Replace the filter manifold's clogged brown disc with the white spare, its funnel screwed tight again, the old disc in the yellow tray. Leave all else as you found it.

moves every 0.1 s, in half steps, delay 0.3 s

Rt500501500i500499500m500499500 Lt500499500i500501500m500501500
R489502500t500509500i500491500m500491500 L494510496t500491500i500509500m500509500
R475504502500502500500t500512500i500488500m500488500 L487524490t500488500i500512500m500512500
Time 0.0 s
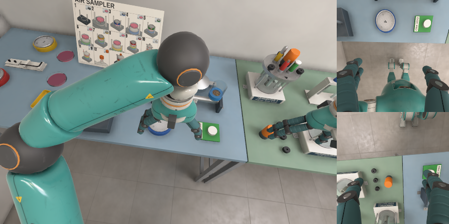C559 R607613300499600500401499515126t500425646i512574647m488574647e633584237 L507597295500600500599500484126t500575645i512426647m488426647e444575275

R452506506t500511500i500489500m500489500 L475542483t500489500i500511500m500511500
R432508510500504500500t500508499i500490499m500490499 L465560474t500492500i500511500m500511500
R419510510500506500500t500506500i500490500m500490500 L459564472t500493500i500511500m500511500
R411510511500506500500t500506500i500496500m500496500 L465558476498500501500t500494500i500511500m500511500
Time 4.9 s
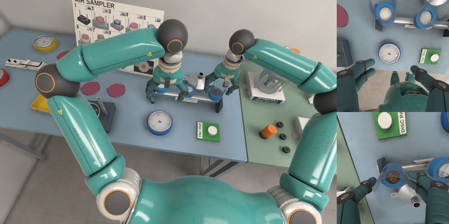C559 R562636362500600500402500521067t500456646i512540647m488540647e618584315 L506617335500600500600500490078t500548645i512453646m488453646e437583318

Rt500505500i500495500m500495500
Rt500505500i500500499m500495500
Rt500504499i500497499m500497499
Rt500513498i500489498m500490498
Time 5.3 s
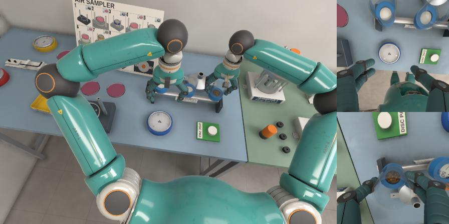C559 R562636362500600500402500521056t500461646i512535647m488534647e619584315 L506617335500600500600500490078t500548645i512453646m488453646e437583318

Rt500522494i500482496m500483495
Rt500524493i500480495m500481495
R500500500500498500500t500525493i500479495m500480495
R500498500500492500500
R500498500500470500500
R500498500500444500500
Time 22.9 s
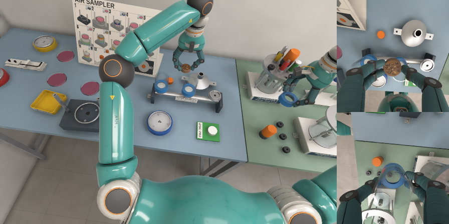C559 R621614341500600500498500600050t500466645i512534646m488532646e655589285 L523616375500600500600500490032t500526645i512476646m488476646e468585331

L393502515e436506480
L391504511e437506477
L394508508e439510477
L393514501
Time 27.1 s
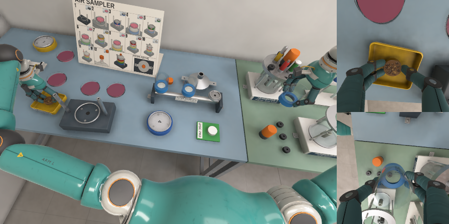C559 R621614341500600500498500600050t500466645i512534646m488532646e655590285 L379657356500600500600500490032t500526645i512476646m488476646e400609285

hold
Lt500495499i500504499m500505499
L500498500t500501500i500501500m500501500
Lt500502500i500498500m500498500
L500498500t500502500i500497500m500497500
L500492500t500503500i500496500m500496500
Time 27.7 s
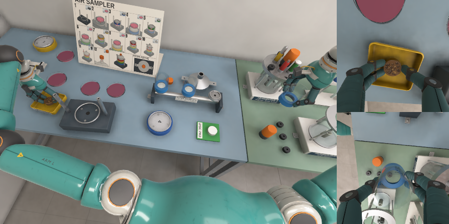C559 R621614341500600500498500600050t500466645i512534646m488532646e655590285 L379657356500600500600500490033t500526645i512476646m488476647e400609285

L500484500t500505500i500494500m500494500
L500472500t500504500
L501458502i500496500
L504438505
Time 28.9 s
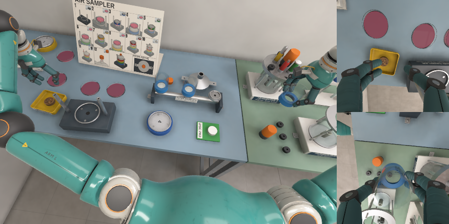C559 R621613341500600500498500600050t500466645i512534646m488532646e655589285 L391632363500600501600500490047t500533645i512468647m488468647e407603296

L606480501
L604480493499500498500
L603480490
L604480489e516482512
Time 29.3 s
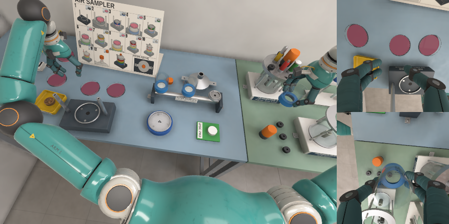C559 R621614341500600500498500600050t500466645i512534646m488532646e655589285 L413627370499600500600501490047t500533645i512468647m488468647e411600302

L605482484
L602480474
L596482464
L593484454
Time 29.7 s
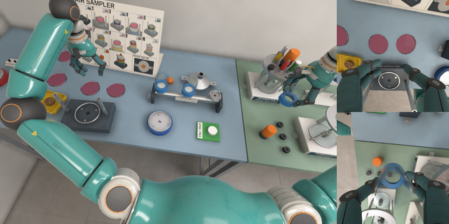C559 R621614341500600500498500600050t500466645i512534646m488532646e655589285 L436623368500600500600500490047t500533645i512468647m488468647e414598305

L590488447e512482501
L589498443
L589508443
L590516442
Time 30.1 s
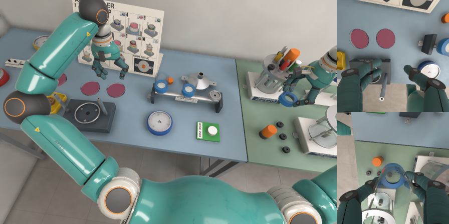C559 R621614341500600500498500600050t500466645i512534646m488532646e655589285 L458619360500600500600500490047t500533645i512468647m488468647e417595307

L591518444
L591516449e533478520
L593516454e542480530
L599516461e554486542
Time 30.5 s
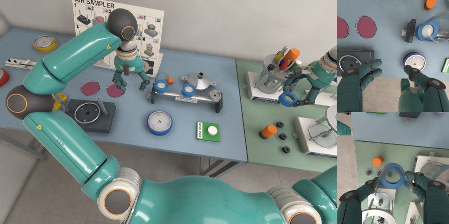C559 R621613341500600500498500600050t500466645i512534646m488532646e655590285 L478620347500600500600500490047t500533645i512468647m488468647e420591309

L601518471
L601518477
L605516480
L606516482e589480533
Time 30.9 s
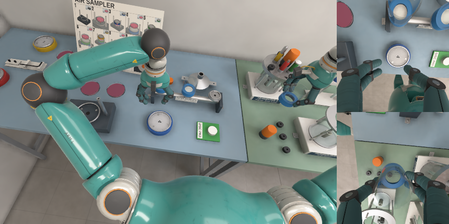C559 R621613341500600500498500600050t500466645i512534646m488532646e655589285 L499624336500600500600500490047t500533645i512468647m488468647e430587316

L605518484
L605518484502500499500e596502534
L604518483e599508531
L604516483e598504518
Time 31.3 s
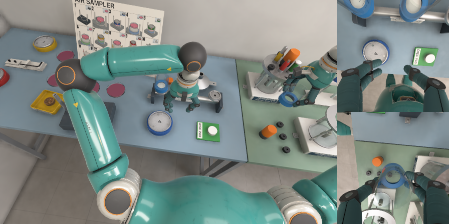C559 R621614341500600500498500600050t500466645i512534646m488532646e655589285 L522628332500600499600500490047t500533645i512468647m488468647e449583325

L600516484e595500506
L584518487e579500500
L563518490
L536518493
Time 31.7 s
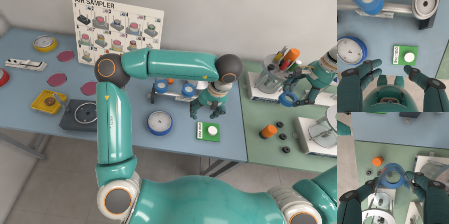C559 R621614341500600500498500600050t500466645i512534646m488532646e655589285 L545632328499600500600501490047t500533645i512468647m488468647e471583330

L516516497
L504510500
L502504499
hold
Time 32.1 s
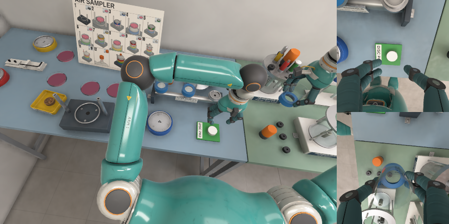C559 R621613341500600500498500600050t500466645i512534646m488532646e655589285 L560636325499600500600501491047t500533645i512468647m488468647e485584330

L500500500
hold
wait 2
L496518500t500502500i500498500m500498500
L491536500
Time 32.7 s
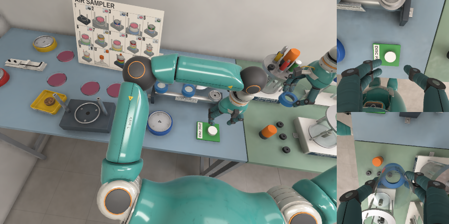C559 R621614341500600500498500600050t500466645i512534646m488532646e655589285 L560637325500600500600500491047t500533645i512468647m488468647e486584331

L489552500
L491560500
L495558498
L497548499
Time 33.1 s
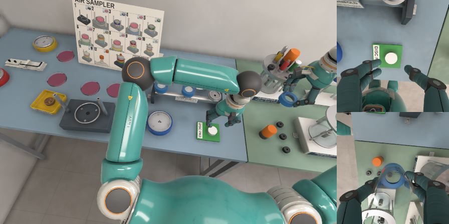C559 R621614341500600500498500600050t500466645i512534646m488532646e655589285 L559643325500600500600500490050t500534645i512467646m488467647e485586332

L500534500
L500524500e501504502
L500514500
L500506500
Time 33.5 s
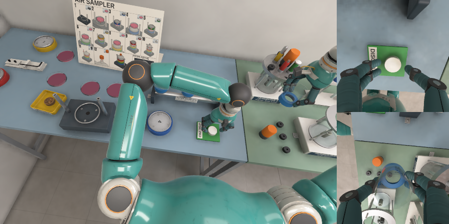C559 R621614341500600500498500600050t500466645i512534646m488532646e655589285 L558654325500600500600500491051t500534645i512467646m488467647e484592335

hold
hold
hold
Lt500495500i500505500m500505500
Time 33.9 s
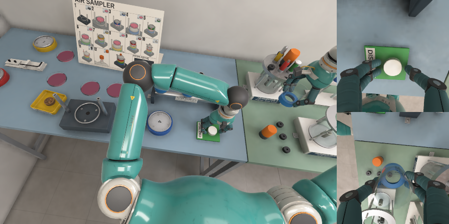C559 R621614341500600500498500600050t500466645i512534646m488532646e655589285 L558657325500600500600500491051t500534645i512467646m488467647e484592335

hold
Li500505500m500505500
Lt500495500i500505500m500505500
Lt500495500i500505500m500505500
Lt500495500i500505500m500505500
Lt500498500i500505500m500505500
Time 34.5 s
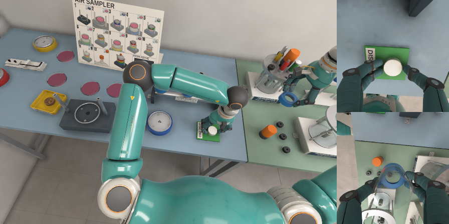C559 R621614341500600500498500600050t500466645i512534646m488532646e655589285 L558657325500600500600500491042t500530645i512471647m488471647e484593335

Lt500499500i500501500m500501500
Lt500495499i500503499m500503499
Lt500490497i500506498m500506498
Lt500488496i500509497m500508497
hold
L500496500t500489497i500509498m500509498
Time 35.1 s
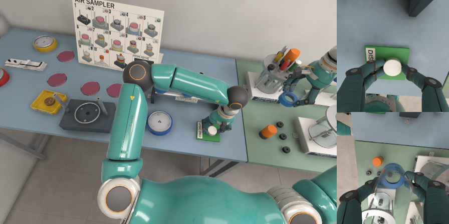C559 R621614341500600500498500600050t500466645i512534646m488532646e655589285 L558657325500600500600500491035t500527646i512475647m488476647e484592335

L500492500
L500482500
L500468500
L501448502
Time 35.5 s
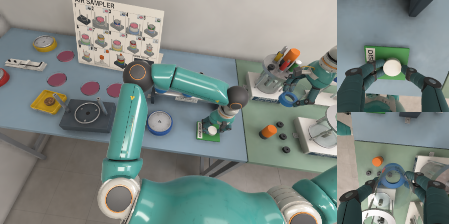C559 R621614341500600500498500600050t500466645i512534646m488532646e655589285 L558657325500600500600500491032t500525645i512475646m488476646e484592335

L500428504
L503418521
L504418544
L505432566
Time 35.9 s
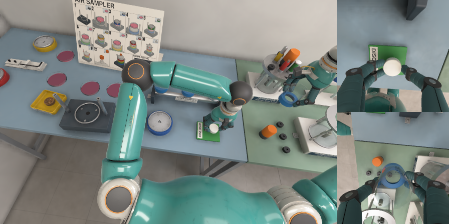C559 R621614341500600500498500600050t500466645i512534646m488532646e655589285 L558652325500600500600500490032t500525645i512475646m488476647e484590334

L509450584
L509464594500500500500e529500496
L508470597
L508472586
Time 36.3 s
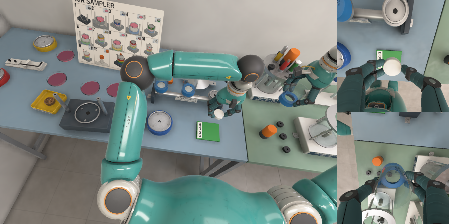C559 R621614341500600500498500600050t500466645i512534646m488532646e655589285 L559632334500600500600500490032t500525645i512475646m488476647e485585331

L506484572
L504494553
L504502529
L501506513
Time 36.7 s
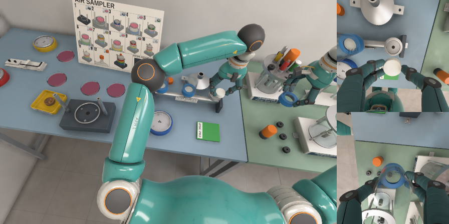C559 R621614341500600500498500600050t500466645i512534646m488532646e655589285 L561625354500600499600500490032t500525645i512475646m488477647e493586330

L500506504
hold
hold
hold
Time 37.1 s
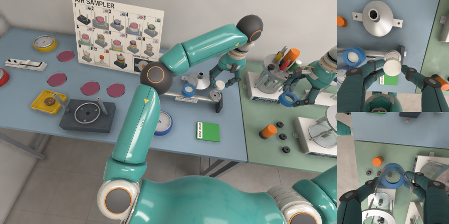C559 R621614341500600500498500600050t500466645i512534646m488532646e655589285 L562625362500600500600500490032t500525645i512475646m488477647e497588330

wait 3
L501518497
L502536495
L500546496
L500546496
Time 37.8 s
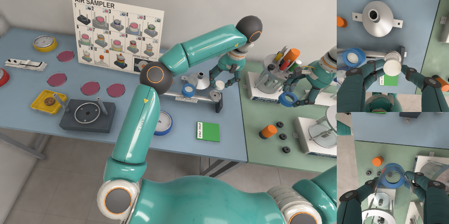C559 R621614341500600500498500600050t500466645i512534646m488532646e655589285 L562625362500600500600500490032t500525645i512475646m488477647e497588330

L501536497
L500524500
L500514500
L500508500
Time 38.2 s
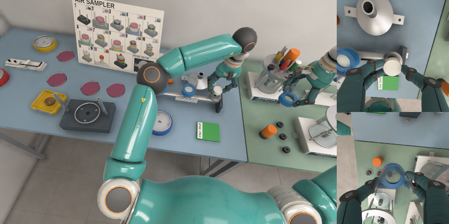C559 R621614341500600500498500600050t500466645i512534646m488532646e655589285 L562634361500600500600500490032t500525645i512475646m488477647e494592333

hold
hold
L500500500t500495499i500504499m500504499
Lt500499500i500501500m500500501
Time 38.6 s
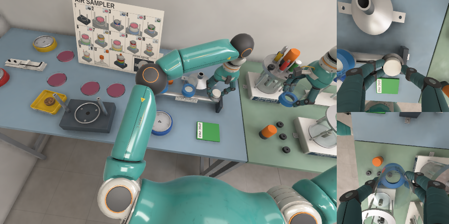C559 R621614341500600500498500600050t500466645i512534646m488532646e655589285 L562638361500600500600500491032t500525645i512475646m488477647e493593334

Lt500501500i500498500m500498500
L500498500t500503500i500497500m500497500
L500494500t500504500i500496500m500496500
L500486500t500508500i500493500m500491500
L500474500t500508500i500492500m500491500
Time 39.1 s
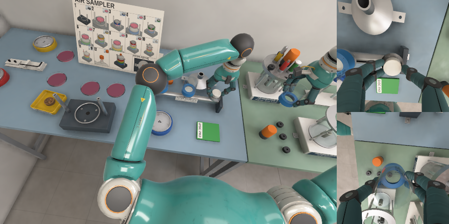C559 R621614341500600500498500600050t500466645i512534646m488532646e655589285 L562638361500600500600500490036t500527646i512474647m488475647e493593334

R498500501 L497462499
R485502505500498500500 L491444491
R468504512500494500500 L481436482t500502500
R447506519500490500500 L460452463e455466492
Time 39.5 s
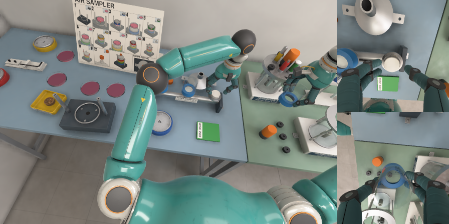C559 R621614341500600500498500600050t500466645i512534646m488532646e655589285 L562634361500600500600500491051t500535646i512467647m488467647e494592333

R428510525500488500500 L441476445e424470496
R415512526500486500500 L428492442
R412514528500484500500 L423498444
R413514530500482500500e449484547 L419500451
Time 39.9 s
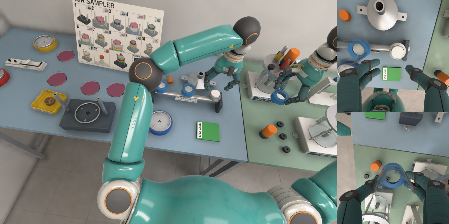C559 R615614343500600500494500600050t500466645i512534646m488532646e652588288 L557623356500600500600500490055t500537646i512465647m488465647e490586331

R411512531500482500500e443484545 L417500456
R411512531501484502500e440488546 L412502465
R411514531500484500500e437494545 L410504470
R413514530500482500500e434496544 L410510479
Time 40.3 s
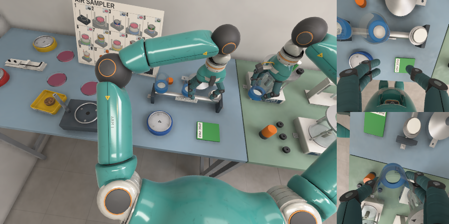C559 R593618351500600500480500598050t500466645i512534646m488532646e642585299 L538622343500600501600500490055t500537645i512465647m488465647e469583330

R414512529501484502500e433498541 L410516485
R427510523501486502500e441498530 L423518490
R445508518500490500500t500526492i500481495m500484497 L440516494
R466504513500494500500 L461510495
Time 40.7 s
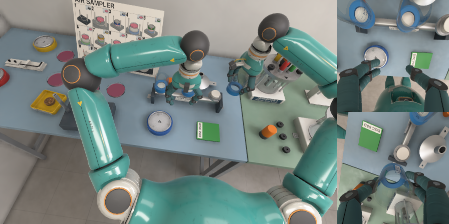C559 R573621358500600500468500595050t500466645i512534646m488532646e628583309 L518624337501600500600499491055t500537645i512465647m488465647e449584326

R481504506500496500500 L478506499
R491502504501498502500 L491502500
hold
L500500500
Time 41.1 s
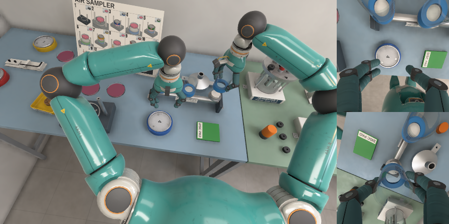C559 R563622362500600500462501592050t500467645i512535646m488533647e617583315 L506627336501600500600499490055t500537645i512465647m488465647e436588321

hold
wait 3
R499518498
R500538496
R503548497
